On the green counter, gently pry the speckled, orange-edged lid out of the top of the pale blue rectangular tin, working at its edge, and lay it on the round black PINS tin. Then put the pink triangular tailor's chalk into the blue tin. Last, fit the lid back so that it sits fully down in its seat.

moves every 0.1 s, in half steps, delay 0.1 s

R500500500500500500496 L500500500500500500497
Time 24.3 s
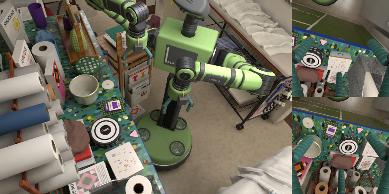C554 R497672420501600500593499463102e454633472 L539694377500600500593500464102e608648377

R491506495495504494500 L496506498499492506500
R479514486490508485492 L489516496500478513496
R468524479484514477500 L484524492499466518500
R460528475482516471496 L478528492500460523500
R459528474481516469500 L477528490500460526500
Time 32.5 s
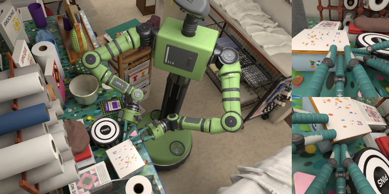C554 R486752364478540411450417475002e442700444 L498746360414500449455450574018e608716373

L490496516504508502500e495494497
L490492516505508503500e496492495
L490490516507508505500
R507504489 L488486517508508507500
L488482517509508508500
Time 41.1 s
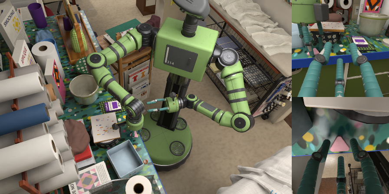C554 R498759378500600500423500563044e452690429 L517744407403500477480450584040e624721377

R500508500
hold
hold
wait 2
R500500500500500500480
hold
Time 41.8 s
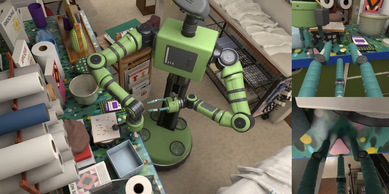C554 R498760378500600500423500563044e452691429 L517744407403500477480450584040e624721377

hold
hold
hold
R500500500500500500494
R500486500
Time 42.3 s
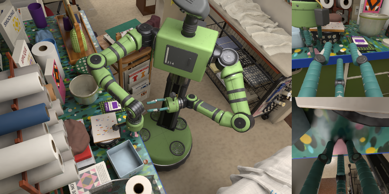C554 R498760378500600500423500563028e452691429 L517744407403500477480450584040e624721377

R500462500
R500432497
R498410494500498500500
R494404479500494500500
R488408456500488500500
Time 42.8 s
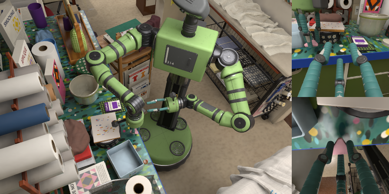C554 R498749377500600500422500563028e451687429 L517744407403500477480450584040e624721377

R485430426500484500500
R479456399501480502500
R475482385501478502500
R475496377498478501500
R474506383498480501500e592500443
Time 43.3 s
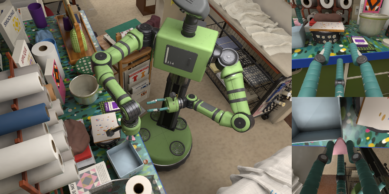C554 R493737359500600501415500552028e459682422 L517744407403500477480450584040e624721377

R478516398497482500500
R480522414498484501500
R485520443497488502500
R492514471
hold
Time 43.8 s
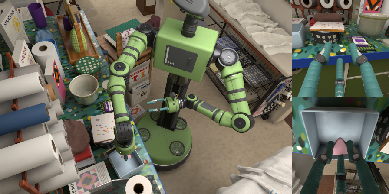C554 R489740341501600501409500542028e480683410 L517744406403500477480450584040e624721377

hold
hold
hold
R502528499
R500554500
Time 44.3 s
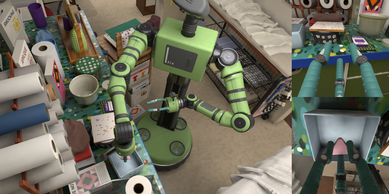C554 R489740340500600500409500541028e481684410 L517744407403500477480450584040e624721377

R500574500
R499576498
R499564498
R500552500
R500536500
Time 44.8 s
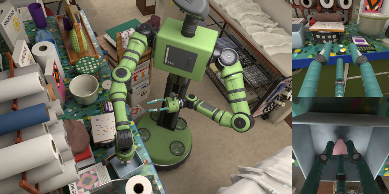C554 R489755340500600500409500541028e482691410 L517744407403500477480450584040e624721377

R500528500
R500516500 L500500500
R500508500500500500510
R500502500500500500508
hold
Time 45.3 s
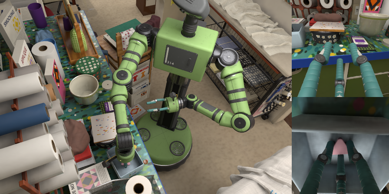C554 R489759340500600500409500541034e483694410 L517744407403500477480450584040e624721377

hold
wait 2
R500464500
R500426500
R498394504
R497388512e473434508
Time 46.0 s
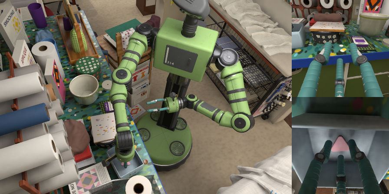C554 R489754340500600500409500541037e482692410 L517744406403500477480450584040e624721377

R490398533
R479414557
R468434586
R462450607502500499512
R457464620
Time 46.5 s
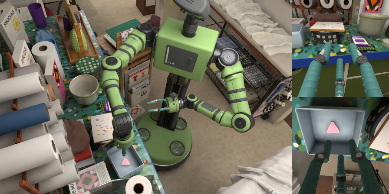C554 R486734348499600499409500541037e468680416 L517744406403500477480450584040e624721377

R457472626502500499522 L494500499
R457476626 L464500490500498500500
R457480626502500499511e416490604 L428500480e432504488
R457482626 L399498472500496500500e408506486
R455484627502500499512 L390498470e403502490
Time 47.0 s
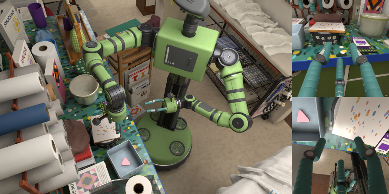C554 R478727374499600499409500541069e446677437 L512744405403500477480450584040e619722377

R455484627 L391500471e405502496
R458482627502500499511 L397500472500498500500e412500501
R459482626 L406502475500498500500e420500505
R458482627503500500512 L419504478
R455482624 L445506485
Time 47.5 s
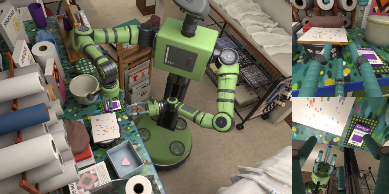C554 R469723401500600499409501541091e434677462 L489744399403499475479450584040e599722376

R458482617
R472488584
R487494546
hold
hold
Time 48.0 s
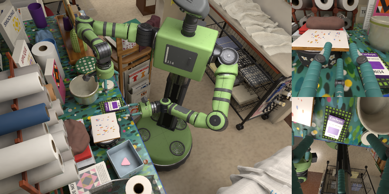C554 R462720423500600499409500541102e431679483 L482745398403500475478450584040e594723377

hold
hold
hold
hold
L501498502
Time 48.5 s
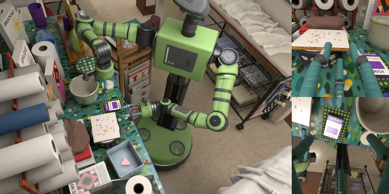C554 R461720423500600500409500541102e431679484 L482745397403500475478450584040e594723377

hold
hold
L500500500
hold
hold
L485508494
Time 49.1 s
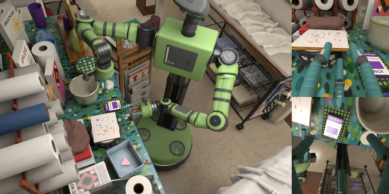C554 R461720423500600500409500541102e431679484 L483745398403500475478450584040e594723377

L470512491
L461512490
L468508492
L481504495
hold
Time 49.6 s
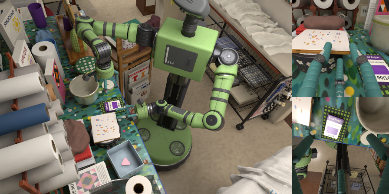C554 R461720423500600500409500541102e431679484 L477746396403500475478450584040e590724378

L499502498
hold
L500502500500500500460
hold
hold
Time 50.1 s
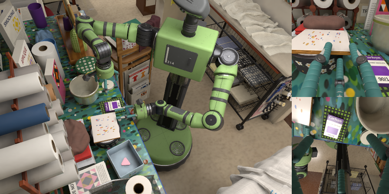C554 R462720423500600500409500541102e431679484 L476747396403500475478450584033e590724379

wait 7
L499500498
hold
hold
hold
L502488499e497486492
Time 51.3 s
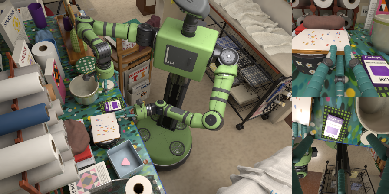C554 R462720423500600500409500541102e431679484 L476747396403500475478450584018e590724379

L502474496
L510460484
L519456470500498500500
L536464446500494500500
L549478426500488500500e554476481
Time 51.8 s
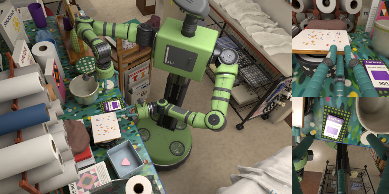C554 R461720423500600500409500541102e431680484 L478741392403500474477450583018e591720376

L559490407498478501500e559482484
L564498401498472501500e555488489
L564500401498468501500e552494495
L563502402500470500500e549494497
L557500411500476500500e546492497
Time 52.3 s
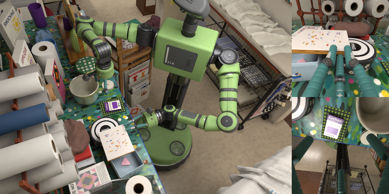C554 R461720423500600500409500541102e431680484 L491739373409500458464450579018e603716373

L549502423500482500500e542490498
L533500451
hold
L503500495
hold
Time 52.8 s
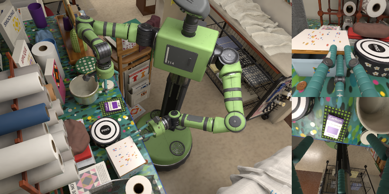C554 R462720423500600500409500541102e431679484 L499739360414500449456450574018e611714372

hold
L500500500
L500502500
L498508501502498499500
L498512501504498499500
L498512501506498498500
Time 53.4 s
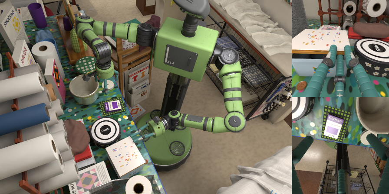C554 R462720423500600500409500541102e431679484 L498740360414500449456450574018e610714372

L498510497504500499500
L493508495
L493508495
L495508497
L499508498
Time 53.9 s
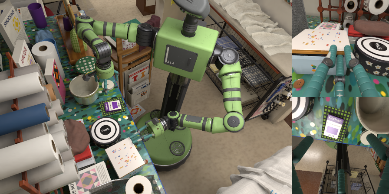C554 R462720423500600500409500541102e431679484 L498742360414502448455448572018e609715372

L500508500
L500506503
L501504507
L502502509
L502500509
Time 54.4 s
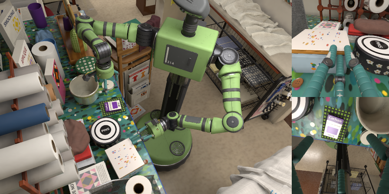C554 R461720423500600500409500541102e431679484 L497743360414502448455448572018e609716373

L501502507
L499504506498500501500
L500506503496500501500
L501508502494500502500
L500508500
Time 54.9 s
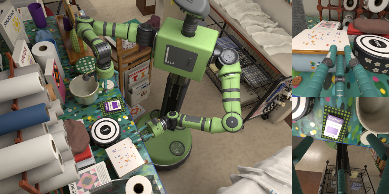C554 R462720423500600500409500541102e431679484 L497744361414502448455448573018e609718373

L500506500
hold
hold
L500504500500500500514
hold
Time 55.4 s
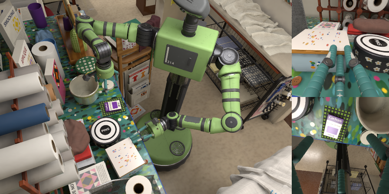C554 R462720423500600500409500541102e431679484 L498745361414500448455450574018e609719374

hold
hold
L501498502
L509496505e506492495
L519492511500502497500
L520476510504504489500
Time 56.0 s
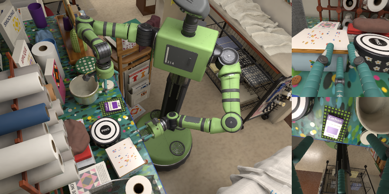C554 R461720423500600500409500541102e431679484 L498745362414500448455450574032e609719374

L513462507511508481492
L499452496515512473500
L484456487515516470486e494390469
L475466481515516473500e468358469
Re500500500 L471476482514514476500e437328478
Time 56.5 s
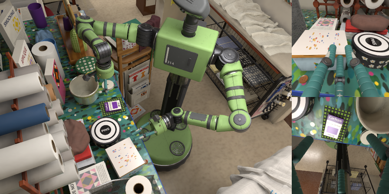C554 R462720423500600500409500541102e431680484 L500738362412515454453451573014e613706369

L475482474513512477495e408298499
L478486456512510473500e411306519
L481486434511512469493e424344532
L481494418513512464500
L480502414513514464500
